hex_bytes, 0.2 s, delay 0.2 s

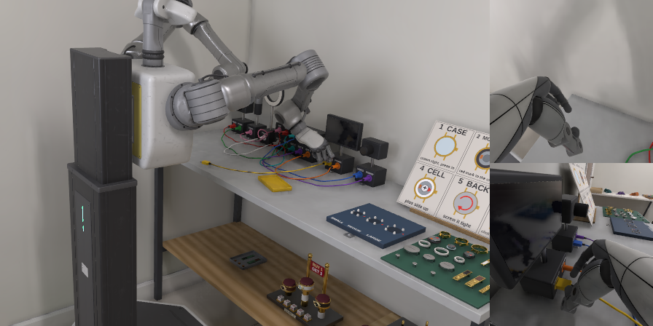R 338 612 1897, 40 87 29, 59 0 -81, 8, tips 17 34 121, 18 69 123, 7 49 67, -12 46 60. L -141 470 2061, 8 82 57, 99 0 -14, 18, tips 16 -27 123, 17 -74 124, 7 -47 80, -11 -43 71. Base. Camera 655, 2 32 95, 100 -6 0

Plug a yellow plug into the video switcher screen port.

7BF8DD613887826717C8080880980D8008008008007FC83E7F77FC8346CF86381C8E68086C7D53800800800800800800800800800800800800800800800
